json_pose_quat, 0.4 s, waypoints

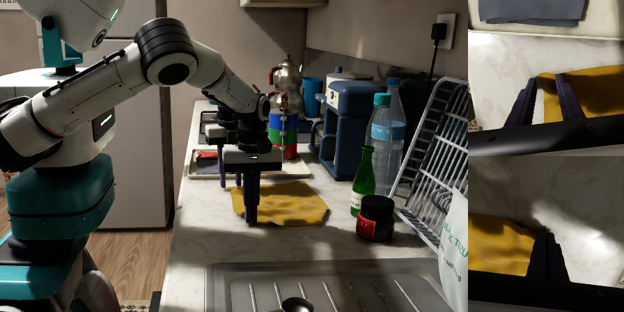R 478 -60 21, 0 0 -100, -100 -7 0, 2. L 441 169 23, 2 0 -100, 98 19 2, 34. Base. Camera 389 -973 446, 5 96 -29, 100 -5 0
{"right": {"position": [0.478, -0.060, 0.021], "rotation": [0.001, -0.731, 0.682, 0.000], "gripper": 0.002}, "left": {"position": [0.441, 0.169, 0.023], "rotation": [0.006, 0.636, 0.771, 0.007], "gripper": 0.034}, "base": [0.000, 0.000, 0.000]}

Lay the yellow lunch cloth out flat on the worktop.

{"left": {"position": [0.440, 0.169, 0.012], "rotation": [0.006, 0.633, 0.774, 0.007]}}
